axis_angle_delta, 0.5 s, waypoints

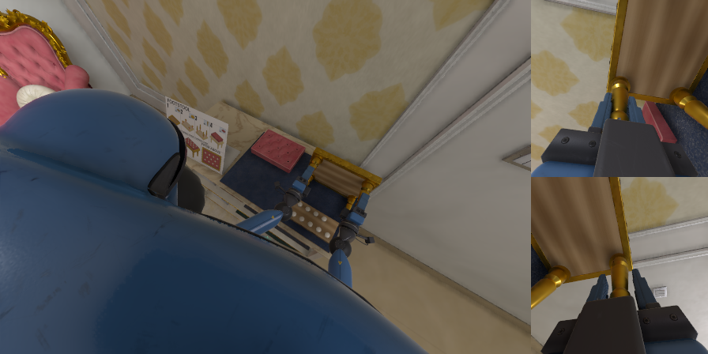R 535 -145 200, 100 0 0, 0 -2 100, 45. L 535 92 200, 100 0 1, 1 1 -100, 28. Base. Camera 96 16 879, 39 29 -87, 57 -82 -1

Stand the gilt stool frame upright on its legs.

right position: -0.3 2.4 -0.1; rotation: -0.51 -0.76 -0.41 1.2; gripper: 5.4
left position: 0.1 -0.1 0.0; rotation: 0.73 -0.68 0.03 0.5; gripper: 0.0
base: 0.0 0.0 0.0
